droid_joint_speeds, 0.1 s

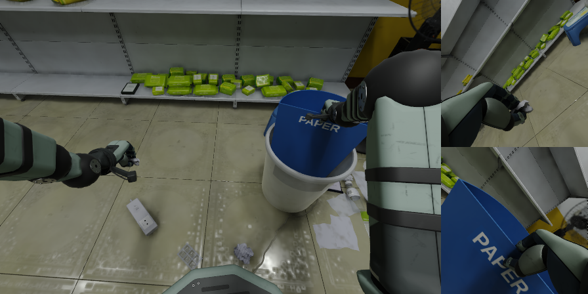R joints 131 4 -29 91 -10 14 17, 634 -432 495, 30 -11 -95, 85 -42 32, 0, tips 12 30 104, 18 41 105, 5 41 102, -11 40 102. L joints 150 3 -10 127 -14 28 -15, 520 228 480, 25 -2 -97, -96 7 -25, 8, tips 13 -29 104, 17 -50 105, 3 -48 106, -11 -45 103. Torso joints 214. Base. Head -6 48. Camera 132 -9 946, 66 -7 -75, -10 -99 0

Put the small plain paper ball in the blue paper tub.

[-0.44, 0.10, 0.16, -0.08, 0.14, 0.37, 0.07, 1.00, 0.000, 0.000, 0.000, 0.000, 0.000, 0.000, 0.000, 0.000, 0.000, 0.000, 0.000, 0.000, 0.00, 0.00, 0.00, 0.00, 0.00, 0.00, 0.00, 0.92, 0.000, 0.000, 0.000, 0.000, 0.000, 0.000, 0.000, 0.000, 0.000, 0.000, 0.000, 0.000, 0.000, 0.000, 0.000, 0.00, 0.00, 0.00]
